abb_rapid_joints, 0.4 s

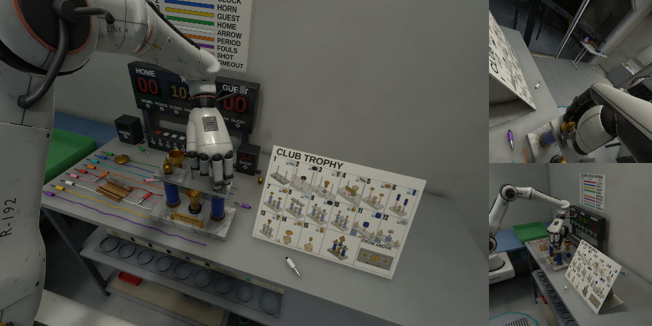R joints -1 27 90 -58 118 112, 539 -77 201, -1 0 -100, -84 -54 1, 18, tips 19 47 176, 34 86 177, 8 86 178, -14 61 79, -31 60 72. Torso joints 574. Base. Camera 92 -240 634, 77 16 -62, 26 -96 8
MoveAbsJ [-1.3,27.1,89.6,-58.3,118.3,112.4], vmax, fine, tool0;
g_MoveTo 17.9;
Set_thumb [18.9,47.0,176.0];
Set_index [33.6,86.2,177.3];
Set_middle [8.4,86.2,177.6];
Set_ring [-14.1,61.2,79.1];
Set_little [-31.3,59.8,71.8];
Set_torso [573.6];
Set_base [0.0,0.0,0.0];

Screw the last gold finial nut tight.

MoveAbsJ [-3.4,23.5,94.8,-60.0,110.8,107.6], vmax, fine, tool0;
g_MoveTo 23.1;
Set_thumb [18.6,43.5,176.4];
Set_index [33.7,89.7,177.5];
Set_middle [8.4,88.4,177.6];
Set_ring [-14.5,60.8,79.3];
Set_little [-30.5,58.9,72.2];
